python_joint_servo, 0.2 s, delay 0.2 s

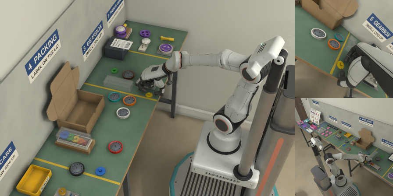R joints 24 -16 137 27 31 -59, 490 -106 1, 5 0 -100, 100 0 5, 25, tips 23 33 155, 24 97 157, 8 61 105, -14 58 92, -31 56 83. Torso joints 288. Base. Camera 43 1178 1380, 23 -65 -72, -94 -33 -1
arm.servo_j([0.422, -0.283, 2.383, 0.475, 0.550, -1.031])
arm.gripper.move(0.025)
arm.move_thumb(0.023, 0.033, 0.155)
arm.move_index(0.024, 0.097, 0.157)
arm.move_middle(0.008, 0.061, 0.105)
arm.move_ring(-0.014, 0.058, 0.092)
arm.move_little(-0.031, 0.056, 0.083)
torso.move(0.288)
base.move(0.000, 0.000, 0.000)

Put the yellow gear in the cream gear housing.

arm.servo_j([0.423, -0.301, 2.359, 0.426, 0.588, -0.996])
arm.gripper.move(0.021)
arm.move_thumb(0.024, 0.037, 0.155)
arm.move_index(0.024, 0.096, 0.156)
arm.move_ring(-0.014, 0.057, 0.094)
arm.move_little(-0.030, 0.055, 0.084)
